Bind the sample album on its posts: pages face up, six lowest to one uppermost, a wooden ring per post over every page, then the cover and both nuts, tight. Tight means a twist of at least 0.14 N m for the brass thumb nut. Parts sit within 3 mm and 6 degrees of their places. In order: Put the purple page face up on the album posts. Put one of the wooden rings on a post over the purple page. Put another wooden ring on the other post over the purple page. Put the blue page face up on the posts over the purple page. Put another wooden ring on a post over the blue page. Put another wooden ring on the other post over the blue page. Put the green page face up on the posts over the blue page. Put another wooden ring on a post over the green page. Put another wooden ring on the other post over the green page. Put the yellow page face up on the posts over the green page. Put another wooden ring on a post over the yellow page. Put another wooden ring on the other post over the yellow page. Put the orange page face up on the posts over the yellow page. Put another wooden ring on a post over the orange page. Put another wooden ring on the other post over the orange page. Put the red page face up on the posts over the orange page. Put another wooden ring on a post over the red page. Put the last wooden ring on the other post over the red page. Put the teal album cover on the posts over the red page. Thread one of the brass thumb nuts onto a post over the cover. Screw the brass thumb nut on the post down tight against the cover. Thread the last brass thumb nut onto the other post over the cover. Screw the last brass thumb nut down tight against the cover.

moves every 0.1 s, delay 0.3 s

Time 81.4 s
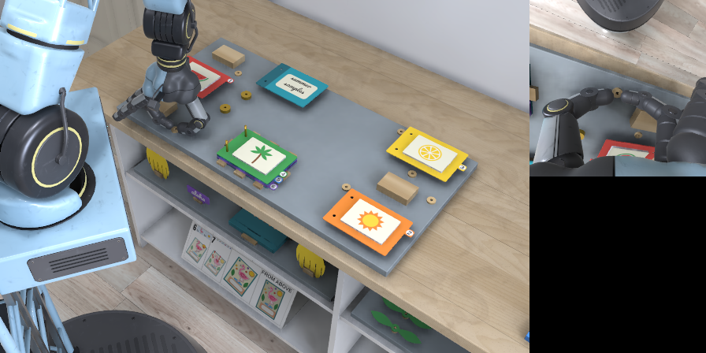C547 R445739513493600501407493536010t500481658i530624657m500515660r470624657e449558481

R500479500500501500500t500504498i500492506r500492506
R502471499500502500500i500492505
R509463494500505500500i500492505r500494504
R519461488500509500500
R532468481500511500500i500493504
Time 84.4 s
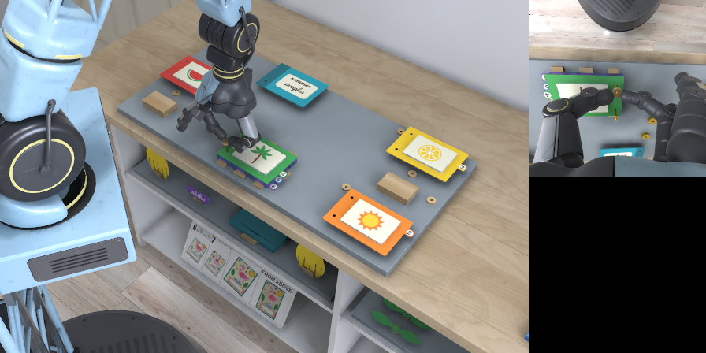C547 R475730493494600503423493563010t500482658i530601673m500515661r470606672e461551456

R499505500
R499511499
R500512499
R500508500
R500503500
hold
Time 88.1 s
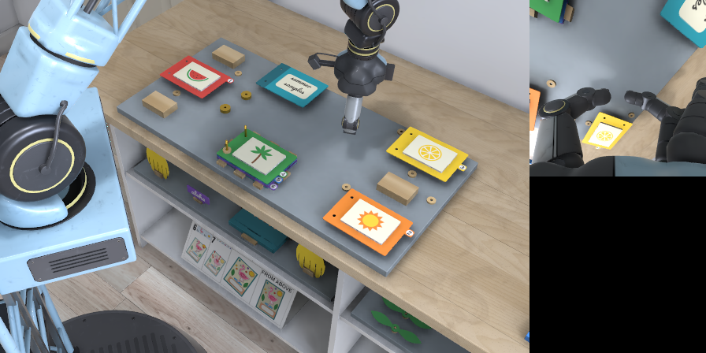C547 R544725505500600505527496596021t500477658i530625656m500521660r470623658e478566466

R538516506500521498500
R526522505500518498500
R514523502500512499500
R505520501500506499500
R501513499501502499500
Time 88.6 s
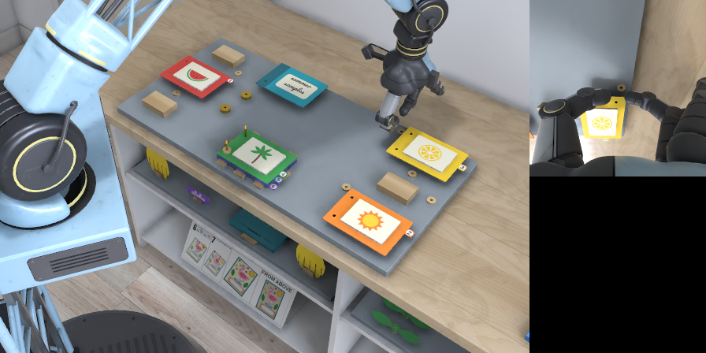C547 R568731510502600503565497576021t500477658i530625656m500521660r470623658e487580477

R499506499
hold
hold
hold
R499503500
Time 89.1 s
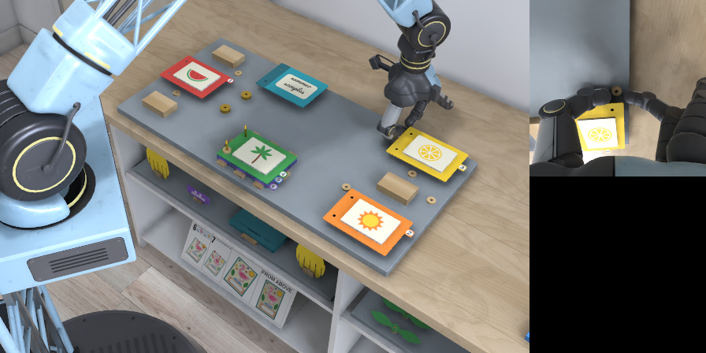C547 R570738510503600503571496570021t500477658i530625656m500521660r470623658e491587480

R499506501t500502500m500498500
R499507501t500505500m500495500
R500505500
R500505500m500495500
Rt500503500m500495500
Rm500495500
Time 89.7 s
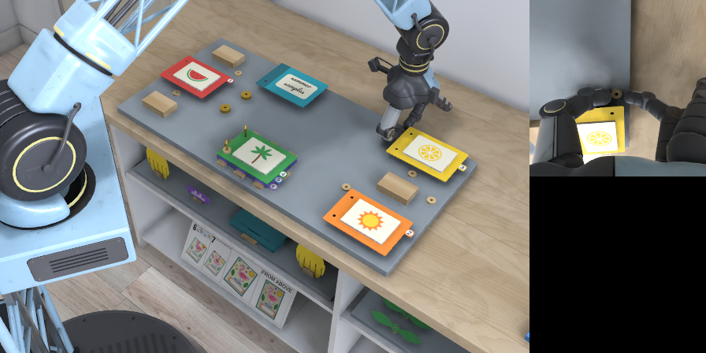C547 R570740510503600503571496570018t500478658i530625656m500519660r470623658e491588480

Rt500503501m500499500
Rt500499500i500498501m500498499r500501499
Rt500501499i500493506m500496497r500497502
R501504501i500493506r500493505
R501499501t500503500i500492506m500495498r500493506
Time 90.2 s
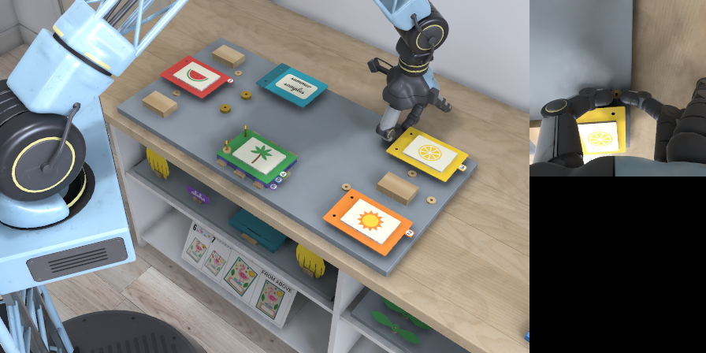C547 R569740510503600503571496570011t500480657i530625656m500514660r470623658e491588480

R500492501500498499500i500492506m500496499r500496503
R499481501500492500500i500492506r500499501
R495470500500486500500t500504499i500492505r500499501
R486463499501480500500i500492505m500495498
R473462499501476500500i500492505e479465482
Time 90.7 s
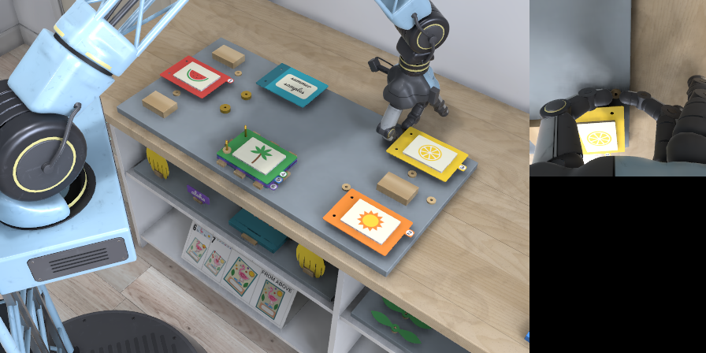C547 R570739511503600503570496571010t500480658i530615664m500513659r470612667e491588480

R459468498500474501500i500492504
R450478498500472501500
R445489497500471501500
R443495496500471501500
R442499497500472501500
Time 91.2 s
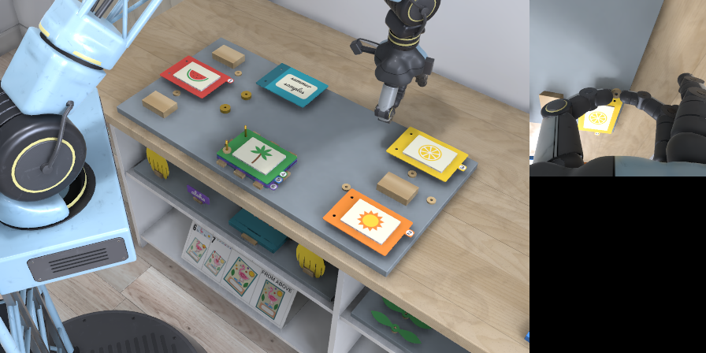C547 R559722510502600505541495591010t500480658i530604672m500513660r470611668e483573472

R442500498500472501500
R442499497499472502500
R441499497499472502500
R442499498500472501500e481485491
R442500497500472501500e481486492
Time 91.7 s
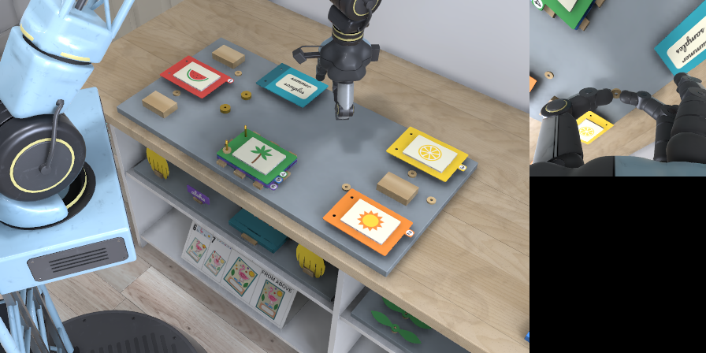C547 R531719508499600505491495599010t500480658i530600673m500513660r470611668e472560462

R445500497500473501500e483488492
R449501498500475502500e486491494
R457502498500479502500
R465504498500482501500
R476508499500488501500
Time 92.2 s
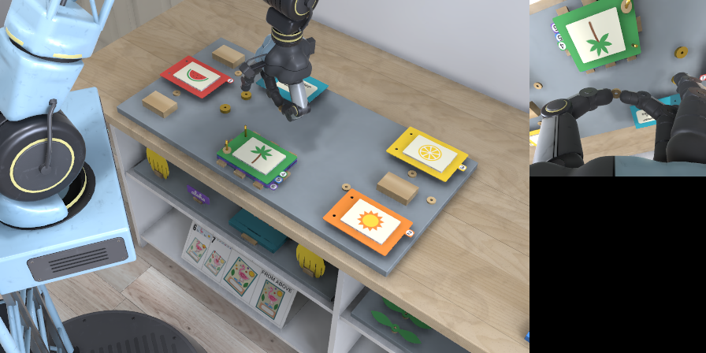C547 R501719506497600504444495583010t500480658i530600673m500513660r470611668e462552457

R486510499500493501500
R495507500
R499503499
hold
hold
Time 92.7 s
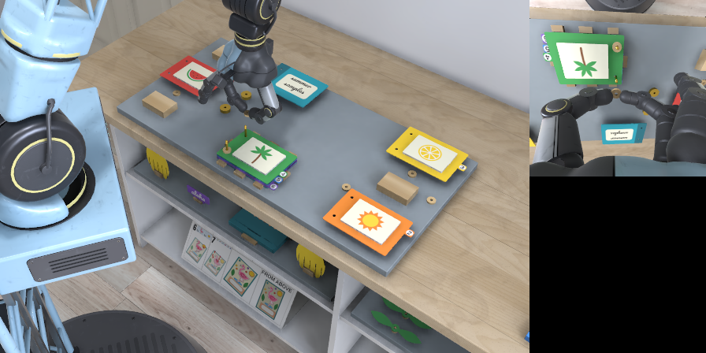C547 R485722505495600502423494564010t500480658i530600673m500513660r470611668e459550458

R499503498
R497507497
R497510497
R499510499t500504497m500496498
R500508499
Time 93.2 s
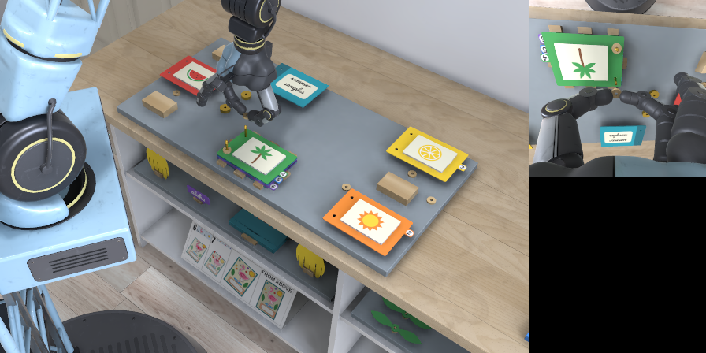C547 R485723505494600502423494564010t500480658i530600673m500513660r470611668e460551458

R500506500
R500505500
R500505500
R500506500
R500506500
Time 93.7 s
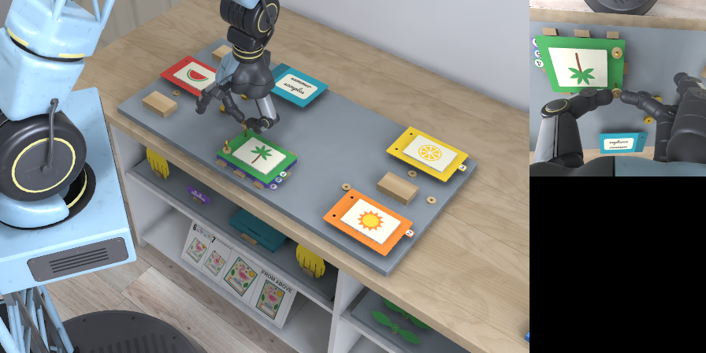C547 R484727504494600502423494564010t500481657i530600673m500514660r470611668e462553460

R500504500
hold
hold
hold
hold
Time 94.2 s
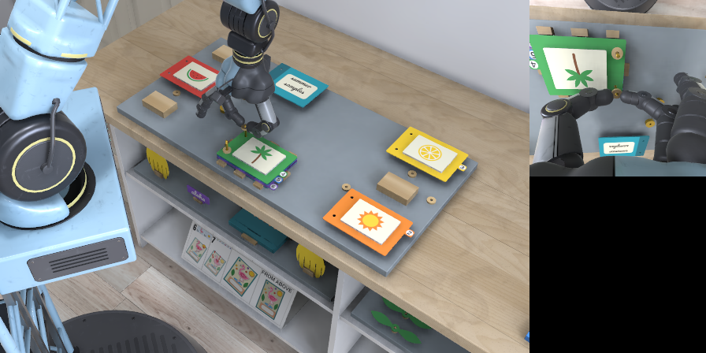C547 R484730504494600502423494564010t500481657i530600673m500514661r470611668e464555462

R500506500
R500511499
R500512500
R500508500
hold
R500501500
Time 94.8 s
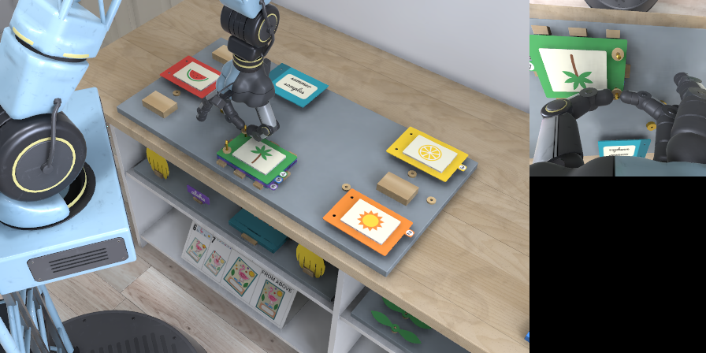C547 R484733504494600502423494564010t500481657i530600673m500514661r470611668e466556464

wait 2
Rt500502499m500497499
R500499499t500501500m500499500
Rt500499500m500501500
R500499500
Rt500498500m500502500
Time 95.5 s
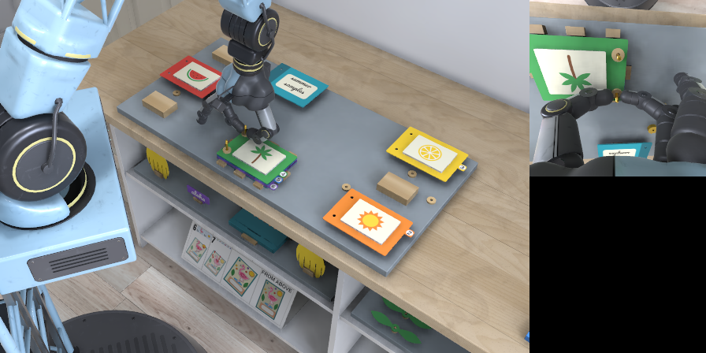C547 R484735504494600502423494564010t500481657i530600673m500514661r470611668e467558465

Rt500496500i500510494m500506499r500505496
Ri500517490r500508494
R500495500i500518489r500508493
R500488500t500501500i500514490m500501500r500509493
R504480499500502500500t500498500i500509493m500503500
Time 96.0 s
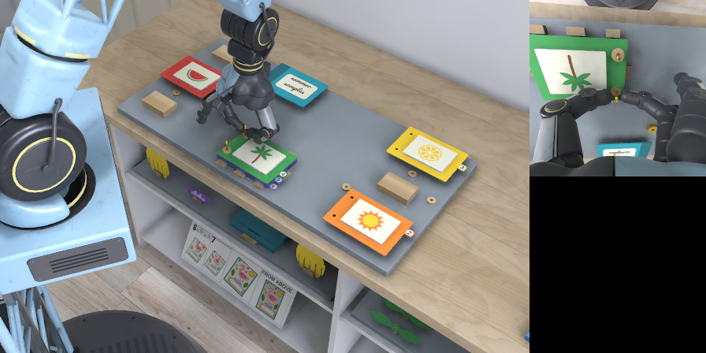C547 R484734504494600502423494564014t500479657i530601672m500516661r470612668e467558465

R509476498500505500500t500494500i500506495m500506500r500505496
R525480496500512500500t500490501m500510500
R540489493500519500500t500488501m500511500r500501499
R551496491499523500500t500488504i500501499m500512504e512505497
R554499490499524500500t500488509m500512509e514508500
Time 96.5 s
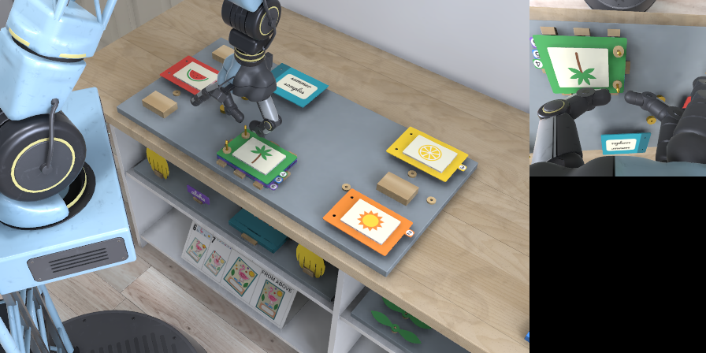C547 R485727504494600503425494566023t500476657i530623659m500522660r470623658e463553460

R554499490500525499500t500491509m500509510r500502498e515509501
R554501489500525499500t500495507r500503497
R555501489500525499500
R554501490499525499500t500499502
R554500490499525499500t500499501
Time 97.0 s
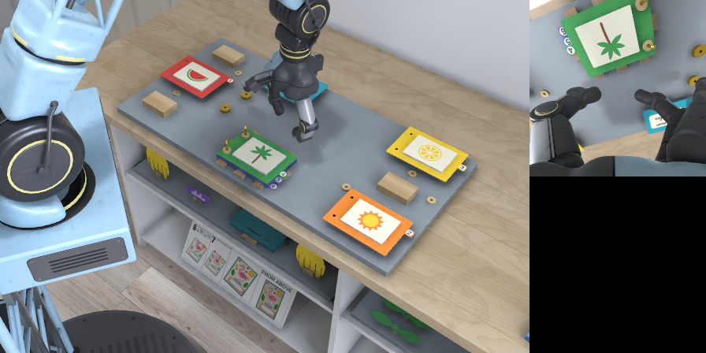C547 R510724500496600504456494590057t500459664i530624657m500540668r470622659e469555457

R553500490499524499500t500500499r500504496
R554500490500525499500
R554501490500525499500t500500499
R554501490500525499500
R553501491499524499500e517520511
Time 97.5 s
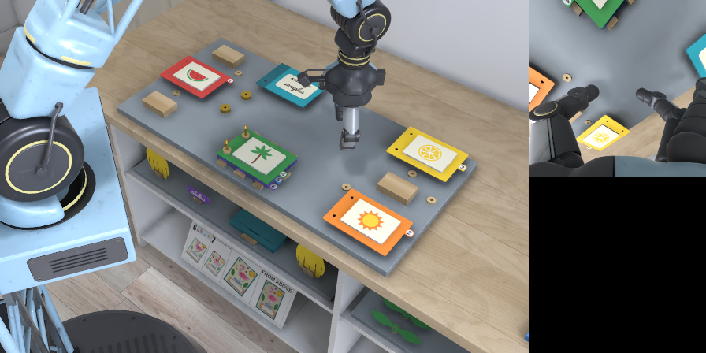C547 R538724496498600504499496600062t500456669i530624657m500541671r470622659e478562459

R551501491499523499500e516521512
R546502492500521498500e516521510
R540503492500518498500
R533504493500515499500
R523507496500511499500
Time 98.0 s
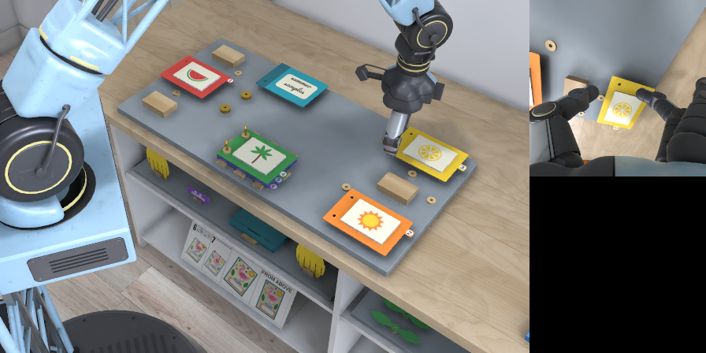C547 R565725491500600504542497591062t500456669i530624657m500541671r470622659e488573463

R512510498500507499500
R505508499
hold
hold
hold
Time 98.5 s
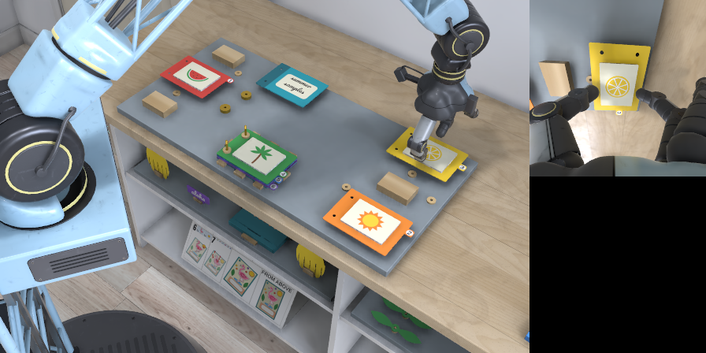C547 R580728488502600503563496578062t500456669i530624657m500541671r470622659e495581466

hold
R499504500
R499507500
R499510500
R500509500t500502497m500499497r500502498
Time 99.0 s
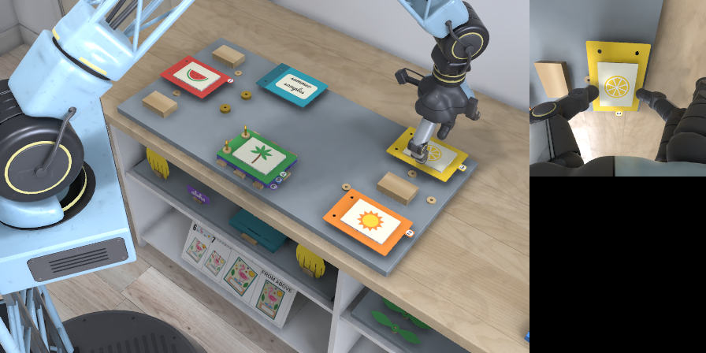C547 R581729488503600503563496577062t500456669i530624657m500541671r470622659e495582466

R500508500t500502500m500497500
R500509500t500506499i500496504m500491499r500500499
R500509501t500510498i500493506m500486497r500497503
R500510501t500511497i500493506m500485496r500494505
R500510500t500506499i500492506m500493498r500494504
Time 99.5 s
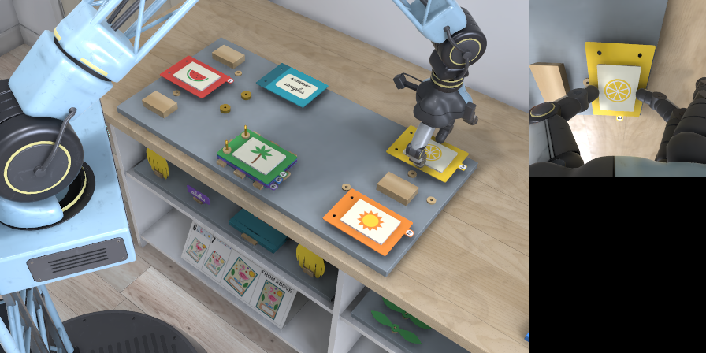C547 R580732488502600503563496577061t500456667i530624657m500541669r470621660e497584467

R499510499t500503500i500492506
Rt500503500i500492506m500493498
R500509500t500504500i500492505m500491497r500494504
Rt500505499i500494504m500490496r500492505
Rt500506499i500495503m500489496r500492505
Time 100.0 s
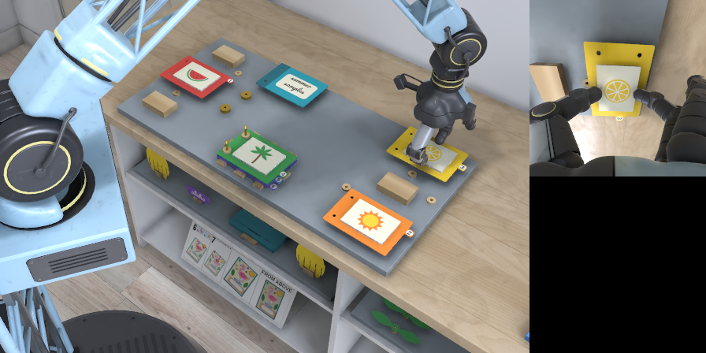C547 R580732488502600503563497577051t500462664i530615665m500537668r470613667e497584467

R500507500t500507498i500494503m500488495r500494504
R500501500i500494503m500487495r500494503
R499494500i500494503r500495503
R495482500t500508498i500494503
R488471500500500500500i500494503r500496502
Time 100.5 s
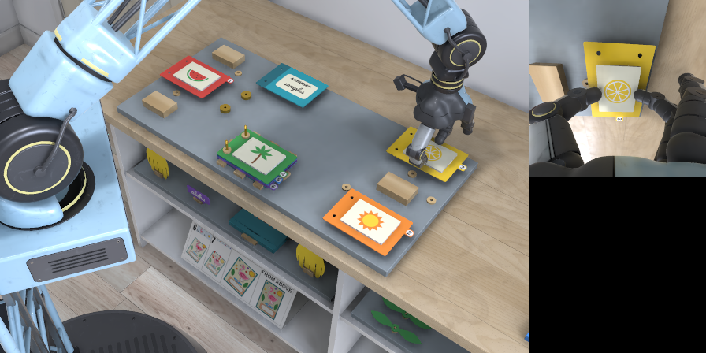C547 R580733488502600503563497577052t500462663i530605671m500537666r470604672e497584467

R473470500
R457477499499500501500
R447485498e466469502
R443491499499500501500t500509497i500499500r500498500
R441497499
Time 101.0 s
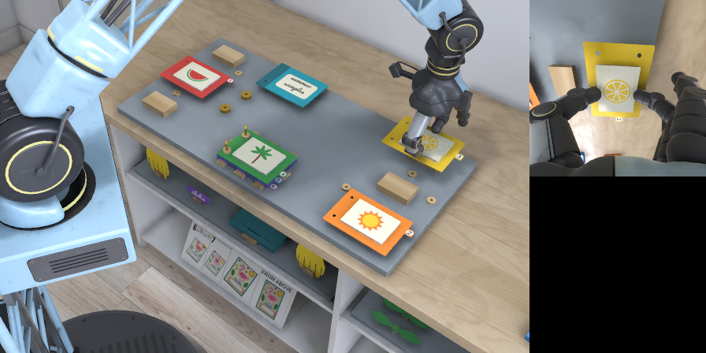C547 R575724489502600503563496578052t500461663i530596676m500536666r470598675e491576465

R441499498498500502500
R441499498
R441499499
R441499499499500502500
R441499498
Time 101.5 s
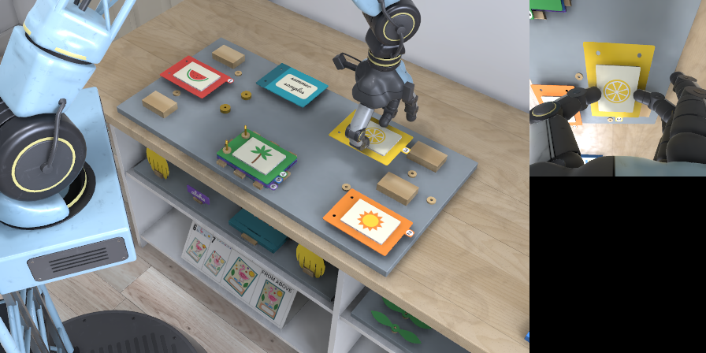C547 R546719487502600502563498577052t500461663i530595676m500536666r470595676e474562465

R443500498499500502500
R445500498e471487501
R452501499499500501500e474490502
R459503500
R469505499499500501500
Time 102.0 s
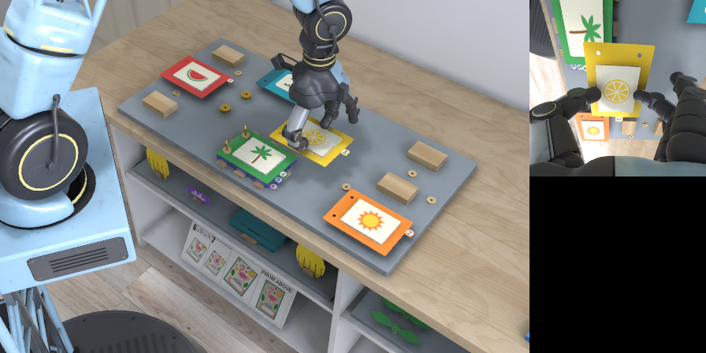C547 R516719486500600500563500577052t500461663i530595676m500536666r470595676e459552462

R477506498499500501500
R487504499
hold
R500500500500500501500
hold
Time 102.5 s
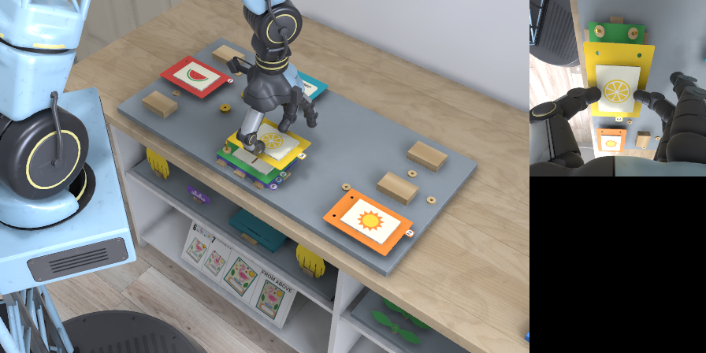C547 R497721485500600499563501577052t500461663i530595676m500536666r470595676e449549463

hold
R497501503
R493502506
R491503508
R491504508
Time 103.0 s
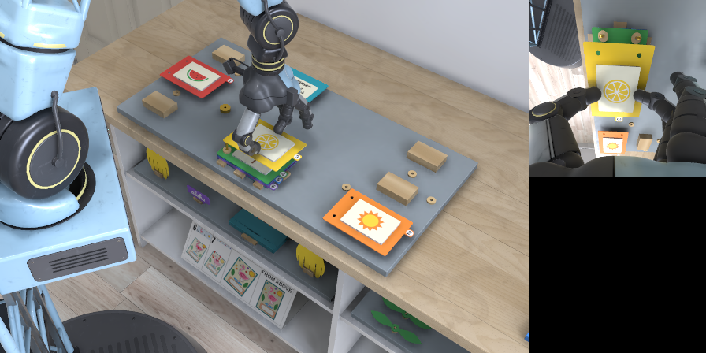C547 R496721485499600499563502577052t500461663i530595676m500536666r470595676e449549463

R493505506
R496505504
R498505501
R500505500t500509496m500489497r500499501
R500506499
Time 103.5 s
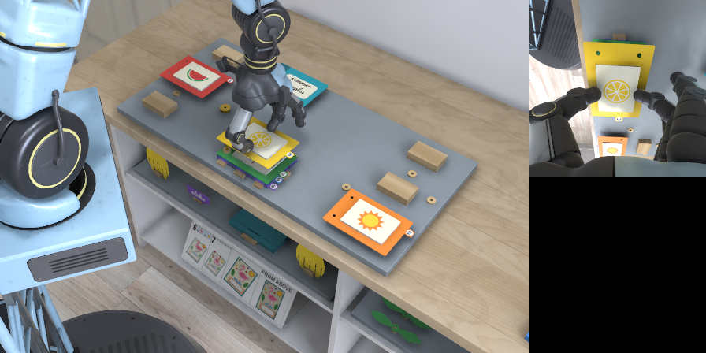C547 R492723488499600499563502577052t500461663i530595676m500536666r470595676e448549466

R500506500
R500506500
R500506500
hold
hold
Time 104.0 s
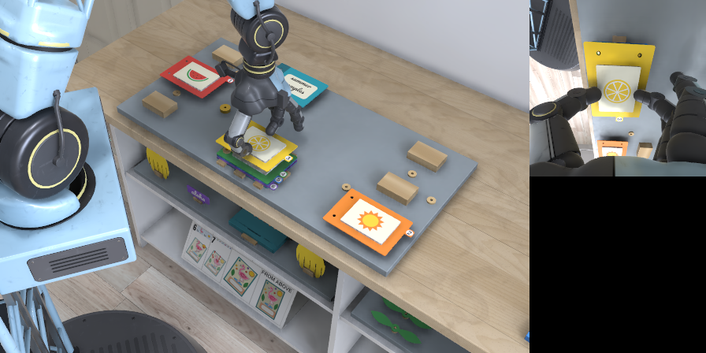C547 R491726488499600499563502577052t500461663i530595676m500537666r470594676e450551467

hold
hold
R500506500
R500512499
R500513499
